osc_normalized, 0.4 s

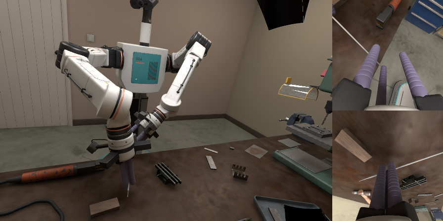R 807 -301 40, 12 17 -98, -97 -19 -16, 8. L 621 -248 39, 13 -75 -64, -79 -47 39, 55. Camera 1195 -441 432, -81 48 -35, 46 88 14

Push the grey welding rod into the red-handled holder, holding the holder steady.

[0.004, -0.017, 0.106, -0.028, 0.005, 0.162, 1.00, 0.002, 0.000, 0.133, 0.005, -0.005, -0.006, 0.05]
